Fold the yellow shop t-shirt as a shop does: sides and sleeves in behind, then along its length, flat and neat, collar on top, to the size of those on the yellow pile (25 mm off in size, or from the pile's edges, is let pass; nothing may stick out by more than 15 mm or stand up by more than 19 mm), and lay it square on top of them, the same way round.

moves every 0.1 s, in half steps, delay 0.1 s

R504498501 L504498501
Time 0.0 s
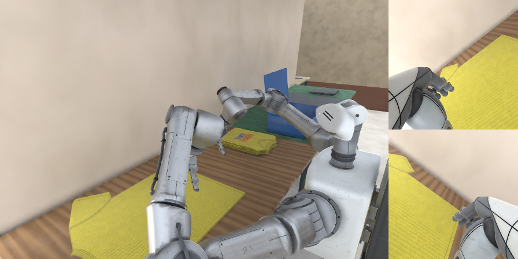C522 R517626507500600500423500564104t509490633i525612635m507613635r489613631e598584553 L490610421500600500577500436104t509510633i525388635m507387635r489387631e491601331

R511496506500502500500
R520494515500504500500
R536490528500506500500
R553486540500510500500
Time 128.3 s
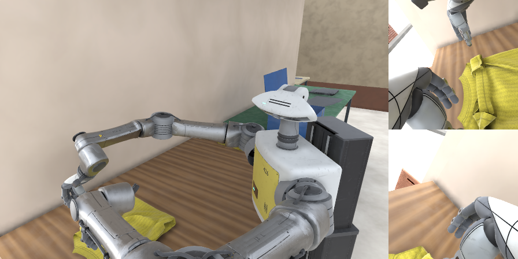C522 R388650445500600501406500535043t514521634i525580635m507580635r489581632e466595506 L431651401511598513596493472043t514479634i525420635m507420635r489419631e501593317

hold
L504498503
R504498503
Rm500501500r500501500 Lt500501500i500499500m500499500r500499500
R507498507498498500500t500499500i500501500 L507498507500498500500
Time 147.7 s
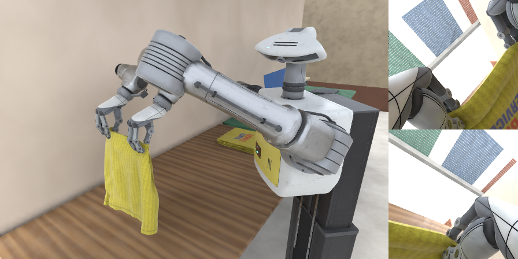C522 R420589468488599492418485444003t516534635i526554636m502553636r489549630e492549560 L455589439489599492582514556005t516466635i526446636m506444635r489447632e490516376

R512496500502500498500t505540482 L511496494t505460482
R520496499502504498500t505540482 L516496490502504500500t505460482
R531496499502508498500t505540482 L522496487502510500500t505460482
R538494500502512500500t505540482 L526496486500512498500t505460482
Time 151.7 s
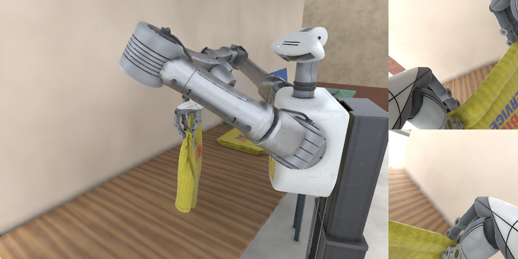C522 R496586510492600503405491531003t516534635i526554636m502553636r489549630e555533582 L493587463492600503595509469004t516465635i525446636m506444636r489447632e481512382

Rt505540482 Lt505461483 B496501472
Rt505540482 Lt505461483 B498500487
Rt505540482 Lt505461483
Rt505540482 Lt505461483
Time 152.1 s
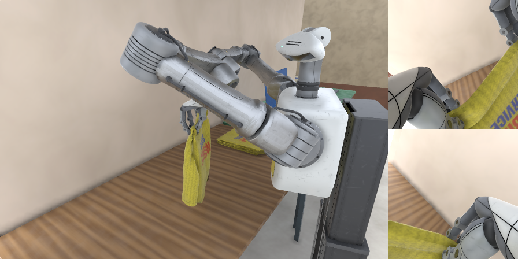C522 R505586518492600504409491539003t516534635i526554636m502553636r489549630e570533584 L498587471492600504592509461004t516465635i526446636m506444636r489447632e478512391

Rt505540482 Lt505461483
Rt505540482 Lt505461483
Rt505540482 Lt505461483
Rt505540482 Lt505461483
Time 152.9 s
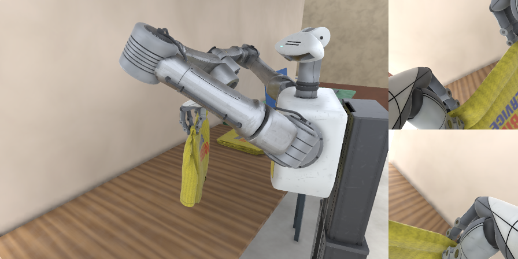C522 R505586518492600504408491539003t516534635i526554636m502553636r489549630e570533584 L498587471492600504592509461004t516465635i526446636m506444636r489447632e478512391

Rt505540482 L503498496t505461483
Rt505540482 Lt505461483
Rt505540482 Lt505461483
Rt505540482 L500498498t505461483
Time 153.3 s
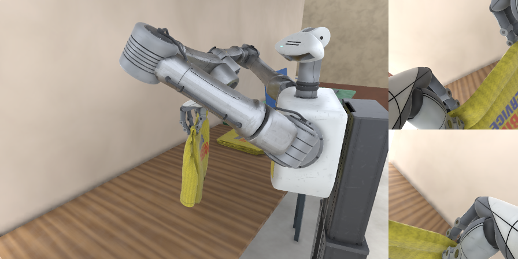C522 R505586518492600504408491539003t516534635i526554636m502553636r489549630e570533584 L498587471492600504592509461004t516465635i526446636m506444636r489447632e478512391

Rt505540482 Lt505461483
Rt505540482 Lt505461483
Rt505540482 Lt505461483
Rt505540482 Lt505461483
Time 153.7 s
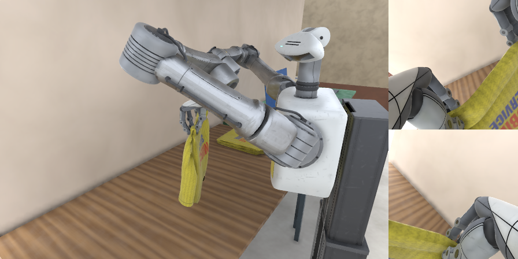C522 R505586518492600504408491539003t516534635i526554636m502553636r489549630e569533584 L498587471492600504592509461004t516465635i526446636m506444636r489447632e478512392

Rt505540482 Lt505461483
Rt505540482 Lt505461483
Rt505540482 Lt505461483
Rt505540482 Lt505461483
Rt505540482 Lt505461483
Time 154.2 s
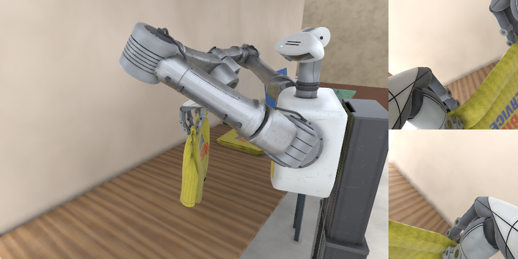C522 R505586518492600504408491539003t516534635i526554636m502553636r489549630e569533584 L498587471492600504592509461004t516465635i526446636m506444636r489447632e478512392

Rt505540482 Lt505461483
Rt505540482 Lt505461483
Rt505540482 Lt505461483
Rt505540482 Lt505461483 B499497498
Rt505540482 Lt505461483 B497491494
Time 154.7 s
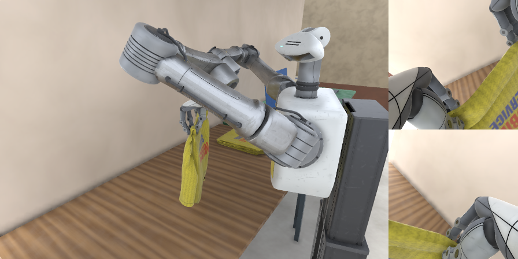C522 R505586518492600504408491539003t516534635i526554636m502553636r489549630e570533584 L498587471492600504592509461004t516465635i526446636m506444636r489447632e478512392

Rt505540482 Lt505461483 B495483490
Rt505540482 Lt505461483 B493475485
Rt505540482 Lt505461483 B490467481
Rt505540482 Lt505461483 B488460477
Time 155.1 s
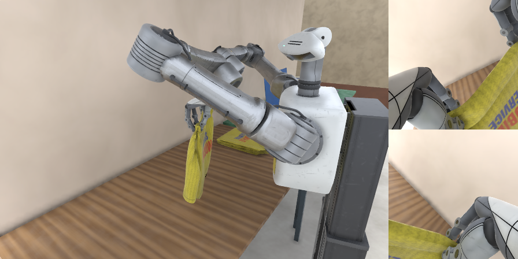C522 R513586527493600505410491543003t516534635i526554636m502553636r489549630e578533590 L504587481493600505590509458004t516465635i526446636m506444636r489447632e481512401

Rt505540482 Lt505461483 B486454473
Rt505540482 Lt505461483 B484449469
Rt505540482 Lt505461483 B482445466
Rt505540482 Lt505461483 B480440464
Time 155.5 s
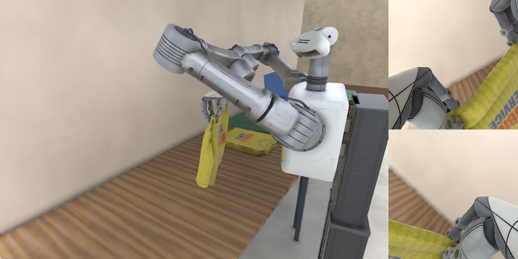C522 R534586551493600505414491550003t516534635i526554636m502553636r489549630e603533607 L522587506493600505586509450004t516465635i526446636m506444636r489447632e491512426

Rt505540482 Lt505461483 B479437462
Rt505540482 Lt505461483 B479434460
Rt505540482 Lt505461483 B479433459
Rt505540482 Lt505461483 B478433459
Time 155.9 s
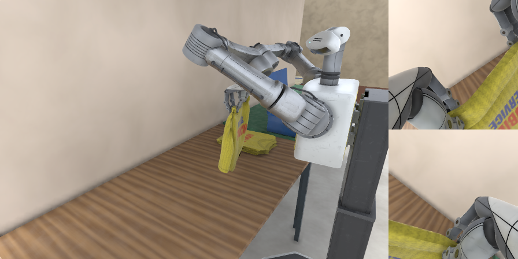C522 R563586577493600506419491558003t516534635i526554636m502553636r489549630e640533627 L546587533494600506581509442004t516465635i526446636m506444636r489447632e509512460

Rt505540482 Lt505461483 B478434460
Rt505540482 Lt505461483 B479435461
Rt505540482 Lt505461483 B479437462
Rt505540482 Lt505461482 B480441464
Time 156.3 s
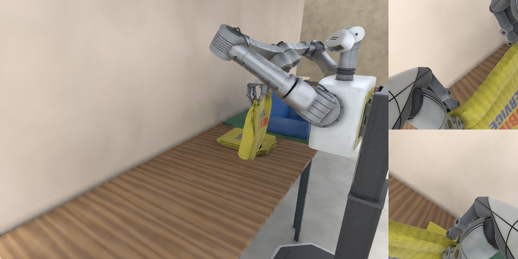C522 R604586606494600506428491569003t516534635i526554636m502553636r489549630e683533644 L581587565494600506572509431004t516465635i526446636m506444636r489447632e532512494

Rt505540482 Lt505461482 B482445466
Rt505540482 Lt505461483 B484449469
Rt505540482 Lt505461483 B486455473
Rt505540482 Lt505461483 B488462477
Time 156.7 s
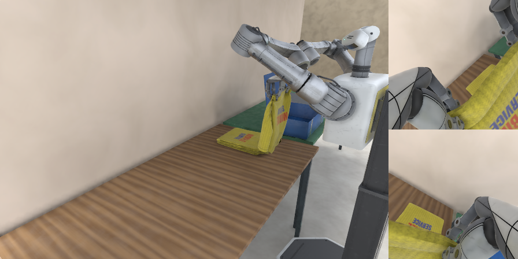C522 R637586624495600507435491575003t516534635i526554636m502553636r489549630e720533654 L610587585495600507565509425004t516465635i526446636m506444636r489447632e554512520

Rt505540482 Lt505461482 B491468481
Rt505540482 Lt505461482 B493475485
Rt505540482 Lt505461483 B495483490
Rt505540482 Lt505461483 B497492495
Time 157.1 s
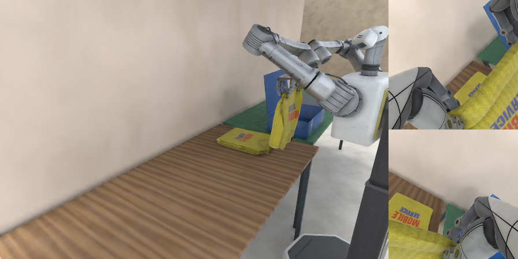C522 R655586632495600507439491579003t516534635i526554636m502553636r489549630e741533658 L626587595495600507561509421004t516465635i526446636m506444636r489447632e568512534

Rt505540482 Lt505461483
Rt505540482 Lt505461483
Rt505540482 Lt505461483
R504498501t505540482 Lt505461482
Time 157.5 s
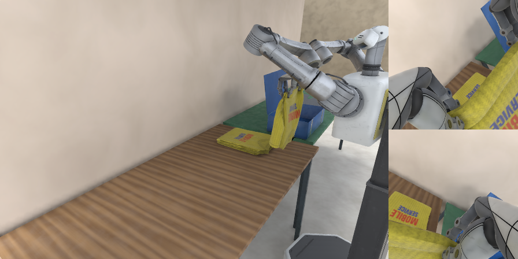C522 R656586632495600507439491579003t516534635i526554636m502553636r489549630e745533658 L627587595495600507561509421004t516465635i526446636m506444636r489447632e571512536

Rt505540482 Lt505461482
Rt505540482 Lt505461482
Rt505540482 Lt505461483
Rt505540482 Lt505461483
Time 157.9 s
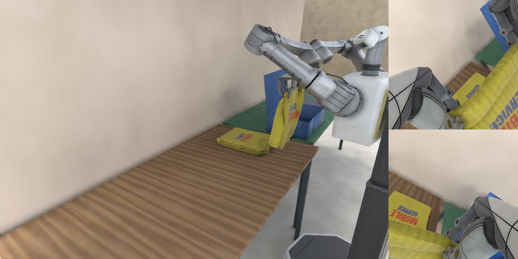C522 R657586633495600507440491579003t516534635i526554636m502553636r489549630e745533658 L628587596495600507561509421004t516465635i526446636m506444636r489447632e571512536

Rt505540482 Lt505461483
Rt505540482 Lt505461482
Rt505540482 Lt505461482
Rt505540482 Lt505461483
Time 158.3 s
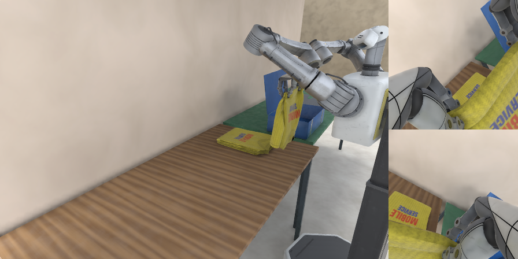C522 R656586633495600507439491579003t516534635i526554636m502553636r489549630e745533658 L627587596495600507561509421004t516465635i526446636m506444636r489447632e571512536

Rt505540482 L501498496t505461483
Rt505540482 Lt505461482
Rt505540482 Lt505461482
Rt505540482 Lt505461482
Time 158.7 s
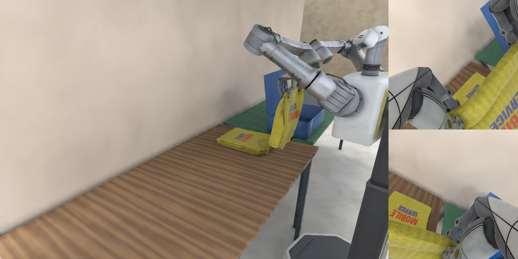C522 R656586633495600507439491579003t516534635i526554636m502553636r489549630e745533658 L627587596495600507561509421004t516465635i526446636m506444636r489447632e571512536

Rt505540482 Lt505461483
Rt505540482 Lt505461483
Rt505540482 Lt505461482
Rt505540482 Lt505461482
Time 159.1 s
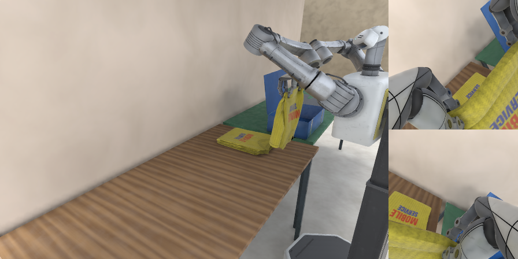C522 R656586633495600507439491579003t516534635i526554636m502553636r489549630e745533658 L627587596495600507561509421004t516465635i526446636m506444636r489447632e571512536

Rt505540482 Lt505461482
Rt505540482 Lt505461483
Rt505540482 Lt505461483
Rt505540482 Lt505461482
Rt505540482 Lt505461482
R501500496t505540482 L501502496t505461482
R501512496t505540482e500516502 L501512496t505461483e496516499
R500528498t505540482e500532500 L499528496t505461483e496534497
R500540498t505540482e500544500 L498542498t505461482e496546497
R500544498t505540482e500548502 L498544498t505461482e496548499
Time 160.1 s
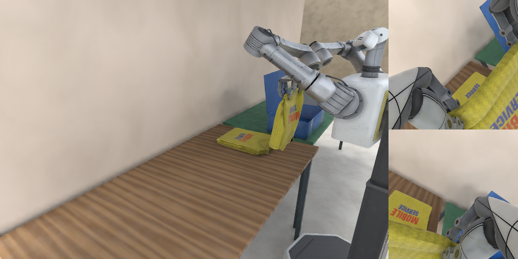C522 R656590633495600507439491579003t516534635i526554636m502553636r489549630e745536658 L628590596495600507561509421004t516465635i526446636m506444636r489447632e571515537

R500540498t505540482e500546502 L501540496t505461482e496546499
R501528496t505540482e500536500 L501530496t505461483e497538495
R501512496t505540482 Lt505461483
Rt505540482 Lt505461482
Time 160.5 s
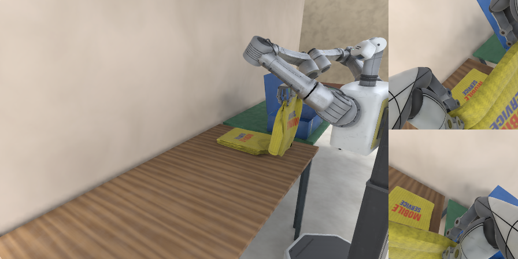C522 R656599633495600507439492579003t516534635i526554636m502553636r489549630e745545658 L627599596495600507561509421004t516465635i526446636m506444636r489447632e571524536

Rt505540482 Lt505461482
Rt505540482 Lt505461482
R500498498t505540482 Lt505461483
R500498498t505540482 Lt505461483
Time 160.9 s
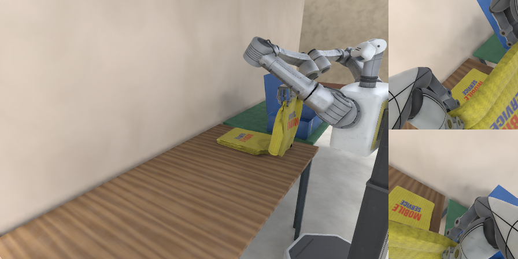C522 R656599633495600507439491579003t516534635i526554636m502553636r489549630e745545658 L627599596495600507561509421004t516465635i526446636m506444636r489447632e571524536

R496500501t505540482 L494500499t505461482
R487504504498502502500t505540482 L488504502498502502500t505461482
R476510511t505540482 L476510509t505461482
R467516515498500498500t505540482 L466514513498500498500t505461483
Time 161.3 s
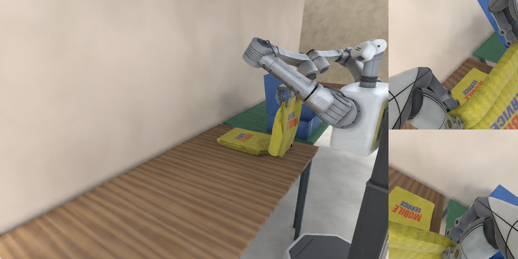C522 R655599633495600507440492579003t516534635i526554636m502553636r489549630e744546659 L626600596495600507560508421004t516465635i526446636m506444636r489447632e570525536

R463518521t505540482 L459518516496500497500t505461483
R461518520498500498500t505540482 L459520520t505461482
R462520523496500499500t505540482 L461522520498500498500t505461482
R466522523496500499500t505540482 L464522523498500498500t505461482
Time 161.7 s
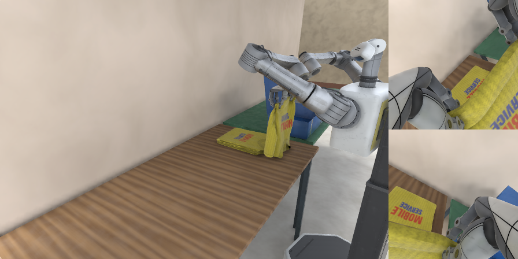C522 R646604638497600504440495580003t516534635i526554636m502553636r489549630e738549661 L617604601496600504561506421004t516465635i526446636m506444636r489447632e566530534

R468524526498500498500t505540482 L466524523498502498500t505461482
R468526526498500498500t505540482 L466524523498502498500t505461482
R466526525498500500500t505540482 L464526523496500497500t505461482
R468528526498500500500t505540482 L464528523496500497500t505461482
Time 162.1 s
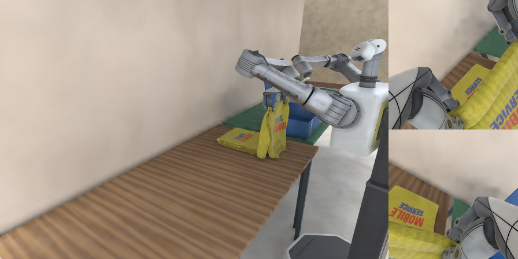C522 R639610644499600502439498580003t516534635i526554636m502553636r489549630e733554662 L610610607498600502561503421004t516465635i526446636m506444636r489448632e562536532

R470528526498500498500t505540482 L466528523t505461482
R470528526498500498500t505540482 L466530523498502498500t505461482
R468528526t505540482 L466528523t505461482
R468528526t505540482 L466528523500500500500t505461482
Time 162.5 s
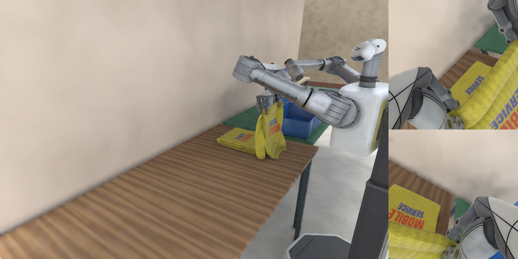C522 R632616650500600500439500579003t516534635i526554636m502553636r489549630e728558664 L603616613500600500560500420004t516465635i526446636m506444636r489448632e559542533

R470528526t505540482 L466528523t505461482
R470528524t505540482 L468528524t505461482e491522503
R470528526t505540482 L466528521t505461482e493520503
R468528526t505540482 L466528521t505461482
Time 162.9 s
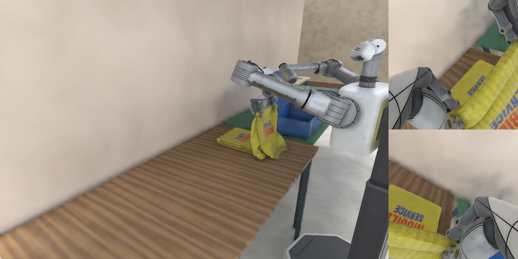C522 R625622656501600500439500579003t516534635i526554636m502553636r489549630e723563664 L596622618500600499561500421004t516465635i526446636m506444636r489448632e557546534

R468526526t505540482 L466528523t505461482
R470526526t505540482 L466528523t505461482
R470528526t505540482 L466530523t505461482
R470528524t505540482 L468528524t505461482
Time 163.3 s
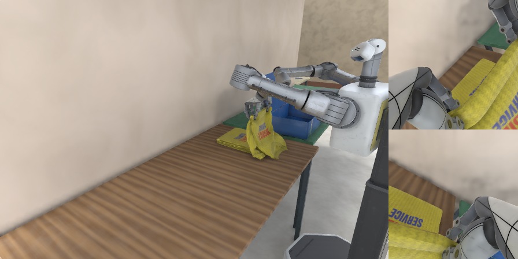C522 R618629661501600500439500579003t516534635i526554636m502553636r489549630e718567665 L589629624500600499561500421004t516465635i526446636m506444636r489448632e556551535

R470526524500502502500t505540482 L468528522t505461482
R472524522t505540482 L469526520t505461482
R479520519t505540482 L476520515t505461482
R486514514t505540482 L482514509t505461482
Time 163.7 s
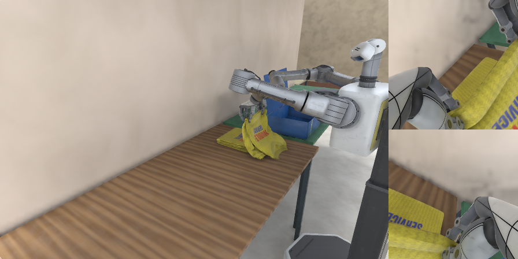C522 R611634666500600500440500580003t516534635i526554636m502553636r489549630e712571664 L582635629500600499561500421004t516465635i526446636m506444636r489448632e555556536

R493506507t505540482 L491506505t505461482
Rt505540482 Lt505461482
R502498498t505540482 Lt505461482
Rt505540482 Lt505461482
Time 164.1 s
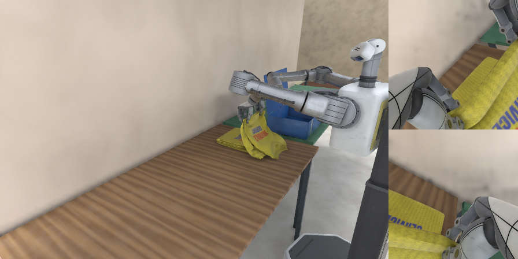C522 R609636668500600500440500580003t516534635i526554636m502553636r489549630e710573664 L580636630500600500561500421004t516465635i526446636m506444636r489448632e555558537

Rt505540482 Lt505461482
Rt505540482 Lt505461482
Rt505540482 Lt505461482
Rt505540482 Lt505461482
Rt505540482 Lt505461482
Rt505540482 Lt505461482
Rt505540482 Lt505461482
Rt505540482 Lt505461482
Rt505540482 Lt505461482
Rt505540482 Lt505461482
Rt505540482 Lt505461482
Rt505540482 Lt505461482
Rt505540482 Lt505461482
Rt505540482 Lt505461482
R500500502t505540482 L498502500t505461482
R493506507t505540482 L491508503t505461482
R484516512t505540482 L482516509t505461482
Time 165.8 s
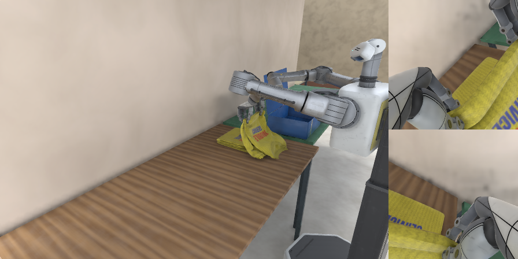C522 R609636668500600500440500580003t516534635i526554636m502553636r489549630e710573664 L580636630500600500561500421004t516465635i526446636m506444636r489448632e555558537

R477524519498500498500t505540482 L473526516t505461482
R472530526t505540482 L468532522498500498500t505461482
R468532527t505540482 L466534525t505461482
R468534527500500500500t505540482 L464534525498502500500t505461482
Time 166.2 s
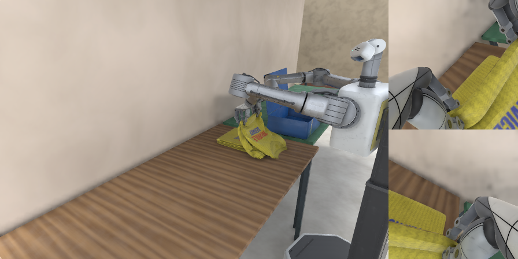C522 R604641672501600499440502580003t516534635i526554636m502553636r489549630e706576663 L575641634501600499561499421004t516465635i526446636m506444636r489448632e555562539

R468532527498500500500t505540482 L464532525498502500500t505461482
R468532527t505540482 L464534525t505461482
R465532529500500500500t505540482 L464534525500500498500t505461482
R467534529498500500500t505540482 L464534525498500498500t505461482
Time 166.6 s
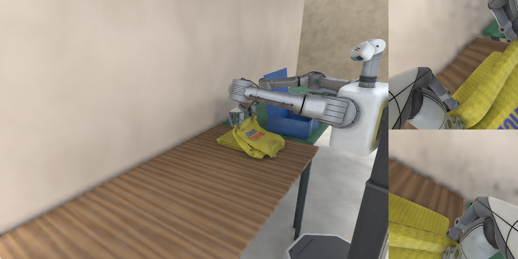C522 R597649678502600497439503579003t516534635i526554636m502553636r489549630e698582661 L568649640502600497560497420004t516465635i526446636m506444636r489448632e556568542

R468534527498502500500t505540482 L464534525t505461482
R467534529498502500500t505540482r500498499 L464534527498500500500t505461482
R465532529498500498500t505540482 L464534527498500500500t505461482
R468532527t505540482 L464534525498502498500t505461482
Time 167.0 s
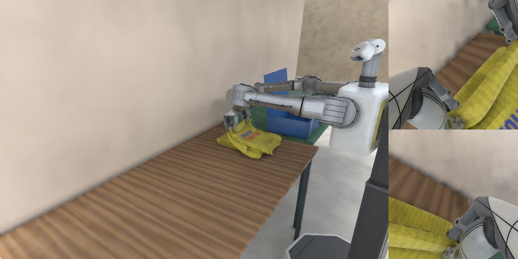C522 R589657684504600495440506580003t516534635i526554636m502553636r489549630e689588657 L560657647503600495561494421004t516465635i526446636m506444636r489448632e558576547

R470530526498500500500t505540482 L464532523498502498500t505461482
R474526522t505540482 L471526520498500500500t505461482
R483518518500502500500t505540482 L480520513t505461482
R492510511500502500500t505540482 L489510506500500500500t505461482
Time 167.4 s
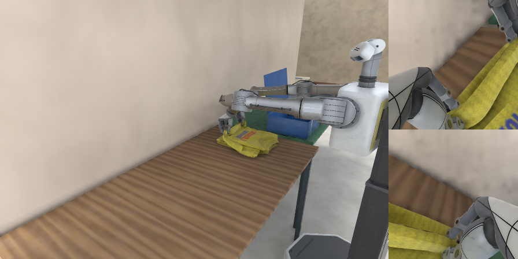C522 R583663689505600493439509579003t516534635i526554636m502553636r489549630e678593651 L553663652505600493560491421004t516465635i526446636m506444636r489448632e561583552

Rt505540482 Lt505461482
Rt505540482 L499500496t505461482
Rt505540482 Lt505461482
Rt505540482 Lt505461482
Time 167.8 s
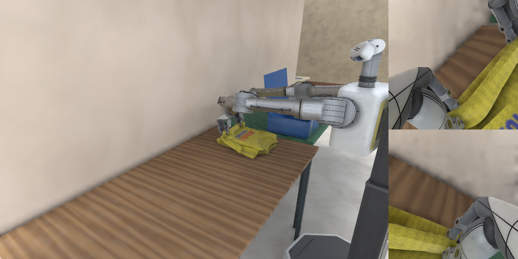C522 R580665691505600493440509579003t516534635i526554636m502553636r489549630e675595649 L551665653506600493560491421004t516465635i526446636m506444636r489448632e562585553

Rt505540482 Lt505461482
R502498500t505540482 L498500498t505461482
R501500504t505540482 L498502502t505461482
R501502508t505540482 L495504505t505461482
R498506514t505540482 L492508511500502500500t505461482
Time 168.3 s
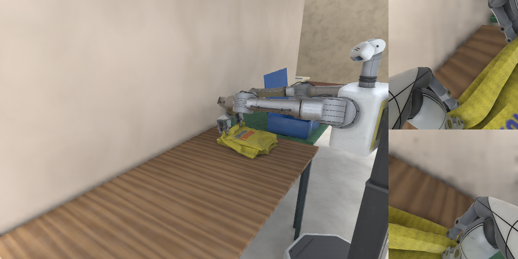C522 R580666691505600493440509579003t516534635i526554636m502553636r489549630e675595648 L551666654506600493561491421004t516465635i526446636m506444636r489448632e562586553

R495508518498500500500t505540482 L492510515498502500500t505461482
R495510518t505540482 L492510515t505461482
R498510516500502500500t505540482 L490510513t505461482
R500506512t505540482 L493508507500502500500t505461482
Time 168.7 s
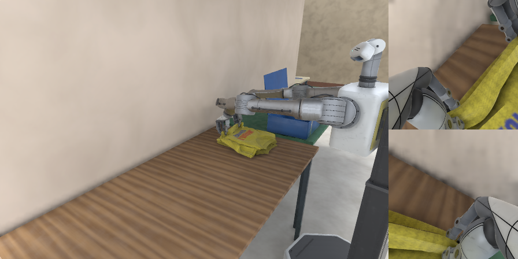C522 R578668695506599491440511579003t516534635i526554636m502553636r489549630e669597644 L549668657506599492560490421004t516465635i526446636m506444636r489448632e566589557

R503502507t505540482 L495506503t505461482
Rt505540482 Lt505461482
R506500499t505540482 Lt505461482
Rt505540482 Lt505461482
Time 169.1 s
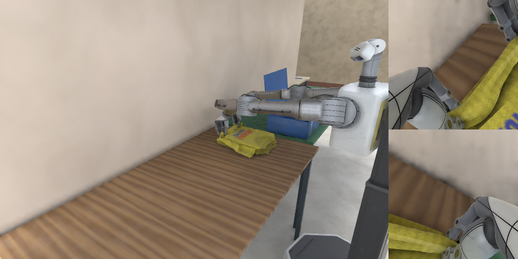C522 R577669697506599491440511579003t516534635i526554636m502553636r489549630e664598639 L548669659507599492560489420004t516465635i526446636m506444636r489448632e568591559

R506498499500500500500t505540482 Lt505461482
Rt505540482 Lt505461482
Rt505540482 Lt505461482
Rt505540482 Lt505461482
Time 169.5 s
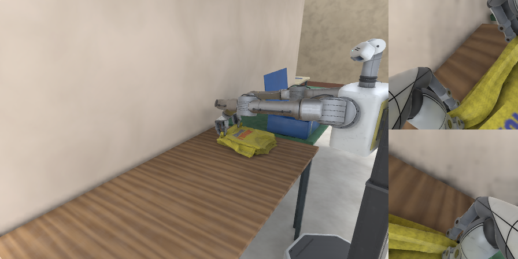C522 R577669697507599491440511579003t516534635i526554636m502553636r489549630e663597638 L548669659506599492560489420004t516465635i526446636m506444636r489448632e568591559

Rt505540482 Lt505461482
Rt505540482 Lt505461482
Rt505540482 Lt505461482
Rt505540482 Lt505461482
Rt505540482 Lt505461482
Rt505540482 Lt505461482
Rt505540482 Lt505461482
Rt505540482 Lt505461482
Rt505540482 Lt505461482
Rt505540482 Lt505461482
Rt505540482e496494497 Lt505461482
Rt505540483e496490499 Lt505461483
R506498499504502503500t504535486i494483492m504491494r500501500e501484504 L498500498502500502500t504466486i495518491m500508495r500502498
R504498501507502505500t501517494i498499498m503504499r500515503e503476509 L498498500505500505500t501484495i498501498m501496499r500492500
R507498507509504505500t499497499i499516501m502515500r500521502 L498496500507500505500t499504499i500484500m500488500r500481500
R514502514509506507500t498491500i498520500m500518500r500521500 L498496500509502505500t498511500i500481500m500483500r500477501
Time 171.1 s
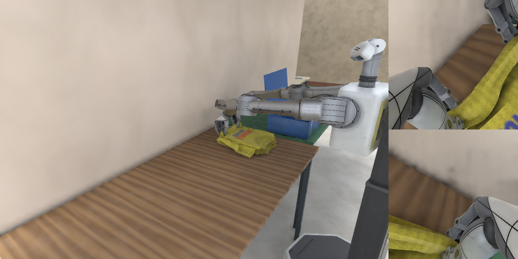C522 R576669696506600492439510579004t516534635i527554636m506555636r488551631e663596638 L548669659506600493560491420005t516465635i525445636m506443636r488447631e567591559

R514500514509504507500t498488500i498518498m501515498r500514499 L500496502509502507500t498514500i500482498m500484499r500484499
R508496503509502507500t498490500i499511499m501511499r500508499 L502496502509500507500t498511500m500491500
R505494497509500507500t499493499i500504500m500504500 L502494500507500507500t499507500i500497500m500497500r500499499
R503492496509500507500r500501500 L500496500507500505500t500501500i500501501m500501500
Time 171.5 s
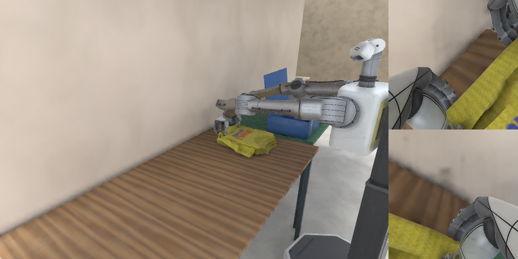C522 R576669699501600499440501580034t514525634i524576635m507575635r488576632e665589642 L547669660500600500560500420037t514476634i525423635m506423635r488423631e566589557

R503496496507500507500i500499500 L500496500509500505500t500498500
R502496498507500505500t500499500i500499500 L502496498509500505500t501497500
R503496496509500505500t500501501 L503496496507500507500i500501500
R505494495509500505500t500502501e502500502 L503496496507500507500
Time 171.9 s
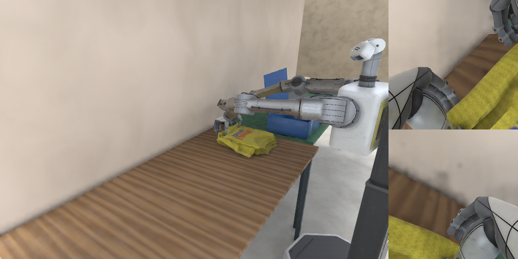C522 R576669699496600504440494580039t514521633i525577635m506576636r488577632e666584643 L546668661497600505560506420037t514477634i525423636m506424635r488424631e564588556

R500494498505500505500t500503501 L500494500507500505500t500499500
R495496505t500503500 L493496505
R489498508t500503500 L488498510
R486500510 L486500512
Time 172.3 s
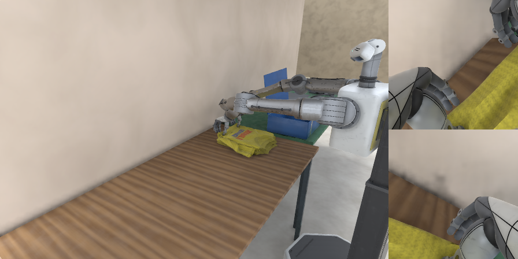C522 R575668700493599509441488580037t514523634i525576635m506576636r488577632e666584643 L546668661493599510559513420035t514475634i525424636m506424635r488424631e564587555

R486498512t500502500 L484496514
R488496510 L486496512
R502502514500502498500 L488492510
R506496511e487570464 L489486508
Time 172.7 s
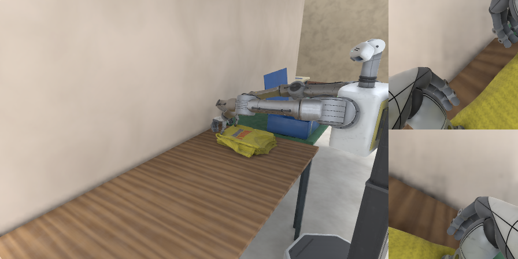C522 R570668703493599509441489580035t514525634i525576635m506576636r488577632e663594639 L541668665493599510559512420035t514475634i525424636m506424635r488424631e566590558

R494474499502498502500t500501499e499542482 L491478507
R486450496e501508494 L495468503
R501458496501500504500e497480506 L500464500
R513470496500502502500t500499500e504450517 L505466497
